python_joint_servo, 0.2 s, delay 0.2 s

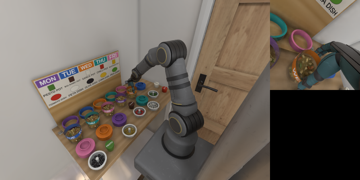R joints 23 23 0 109 -20 11 25, 514 -194 961, 0 0 -100, 87 -50 0, 79, tips 13 -11 103, 18 82 105, 3 81 105. Torso joints 586. Base. Camera 2 372 1486, 53 -62 -58, -77 -64 -2
arm.servo_j([0.401, 0.409, -0.004, 1.906, -0.353, 0.196, 0.438])
arm.gripper.move(0.079)
arm.move_thumb(0.013, -0.011, 0.103)
arm.move_index(0.018, 0.082, 0.105)
arm.move_middle(0.003, 0.081, 0.105)
torso.move(0.586)
base.move(0.000, 0.000, 0.000)

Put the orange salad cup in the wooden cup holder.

arm.servo_j([0.280, 0.264, -0.044, 1.809, -0.383, 0.475, 0.594])
arm.gripper.move(0.065)
arm.move_thumb(0.013, 0.008, 0.107)
arm.move_index(0.017, 0.069, 0.106)
arm.move_middle(0.003, 0.075, 0.105)
